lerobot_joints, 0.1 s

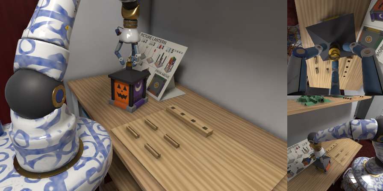R joints -45 32 -10 83 6 66 55, 465 318 212, -1 0 -100, 93 -36 -1, 43, tips 0 -30 146, 26 14 147, -26 16 146. Torso joints 514. Base. Camera 36 -435 496, 50 73 -46, 84 -54 5
{"j1.pos": -45.0, "j2.pos": 31.6, "j3.pos": -10.4, "j4.pos": 83.0, "j5.pos": 6.3, "j6.pos": 66.1, "j7.pos": 54.8, "grip.pos": 30, "thumb_x.pos": 0.0, "thumb_y.pos": -29.7, "thumb_z.pos": 146.4, "index_x.pos": 25.5, "index_y.pos": 14.2, "index_z.pos": 146.7, "middle_x.pos": -25.7, "middle_y.pos": 15.6, "middle_z.pos": 146.2, "t1.pos": 514.3, "forward.pos": 0.0, "left.pos": 0.0, "turn_left.pos": 0.0}

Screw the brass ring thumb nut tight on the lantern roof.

{"j1.pos": -45.0, "j2.pos": 30.6, "j3.pos": -10.5, "j4.pos": 80.7, "j5.pos": 6.0, "j6.pos": 69.4, "j7.pos": 55.1, "grip.pos": 31, "thumb_x.pos": 0.0, "thumb_y.pos": -30.0, "thumb_z.pos": 146.2, "index_x.pos": 25.9, "index_y.pos": 14.6, "index_z.pos": 146.8, "middle_x.pos": -25.3, "middle_y.pos": 16.3, "middle_z.pos": 145.9, "t1.pos": 514.3, "forward.pos": -0.1, "left.pos": 0.0, "turn_left.pos": 0.0}
